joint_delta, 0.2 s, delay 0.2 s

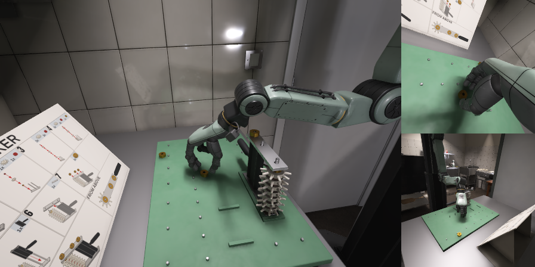R joints -5 8 93 -20 -71 34, 633 0 55, 0 -1 -100, 89 -46 0, 35, tips 19 29 148, 31 83 150, 8 84 150, -13 49 80. Torso joints 816. Base. Camera 631 481 422, 2 -89 -46, -100 0 -4

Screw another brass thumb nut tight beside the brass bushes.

R499499482497518508495t500501500i500499500m500498500r500499500 B500500500
